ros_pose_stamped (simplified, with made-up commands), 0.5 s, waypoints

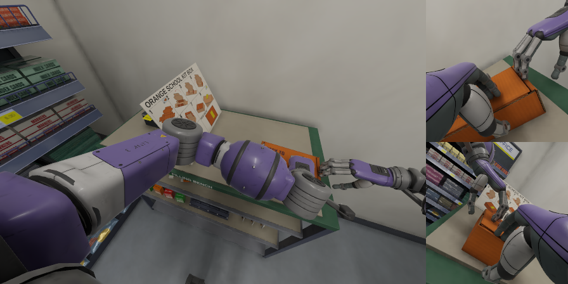R 494 -269 946, 5 54 -84, 6 84 54, 60, tips 15 9 124, 21 85 125, 4 84 125, -13 85 122. L 452 -157 962, 28 -16 -95, -95 8 -29, 49, tips 15 -17 124, 21 -78 125, 4 -83 125, -12 -81 121. Base. Head 20 46. Camera 123 28 1392, 65 24 -72, 34 -94 0
right_pose: {position: {x: 0.4940, y: -0.2685, z: 0.9459}, orientation: {x: 0.036, y: 0.958, z: 0.283, w: 0.013}}
right_gripper: {position: 0.0602}
right_thumb: {thumb_x: 0.0152, thumb_y: 0.0093, thumb_z: 0.1244}
right_index: {index_x: 0.0210, index_y: 0.0847, index_z: 0.1250}
right_middle: {middle_x: 0.0041, middle_y: 0.0842, middle_z: 0.1250}
right_ring: {ring_x: -0.0129, ring_y: 0.0847, ring_z: 0.1216}
left_pose: {position: {x: 0.4525, y: -0.1571, z: 0.9622}, orientation: {x: -0.661, y: 0.732, z: -0.156, w: 0.049}}
left_gripper: {position: 0.0488}
left_thumb: {thumb_x: 0.0151, thumb_y: -0.0166, thumb_z: 0.1241}
left_index: {index_x: 0.0208, index_y: -0.0782, index_z: 0.1255}
left_middle: {middle_x: 0.0044, middle_y: -0.0825, middle_z: 0.1252}
left_ring: {ring_x: -0.0124, ring_y: -0.0813, ring_z: 0.1214}
base: {forward: 0.0000, left: 0.0000, turn_left: 0.000}
head: {pan: 0.351, tilt: 0.804}

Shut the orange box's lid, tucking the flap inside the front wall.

right_pose: {position: {x: 0.4943, y: -0.2691, z: 0.9454}, orientation: {x: 0.037, y: 0.961, z: 0.276, w: 0.009}}
right_gripper: {position: 0.0566}
right_thumb: {thumb_x: 0.0153, thumb_y: 0.0091, thumb_z: 0.1244}
right_middle: {middle_x: 0.0036, middle_y: 0.0765, middle_z: 0.1244}
right_ring: {ring_x: -0.0121, ring_y: 0.0851, ring_z: 0.1215}
left_pose: {position: {x: 0.4521, y: -0.1580, z: 0.9596}, orientation: {x: -0.660, y: 0.733, z: -0.158, w: 0.052}}
left_gripper: {position: 0.0482}
left_thumb: {thumb_x: 0.0152, thumb_y: -0.0145, thumb_z: 0.1241}
left_index: {index_x: 0.0209, index_y: -0.0798, index_z: 0.1254}
left_middle: {middle_x: 0.0038, middle_y: -0.0756, middle_z: 0.1257}
left_ring: {ring_x: -0.0124, ring_y: -0.0801, ring_z: 0.1213}
base: {forward: 0.0000, left: 0.0001, turn_left: 0.000}
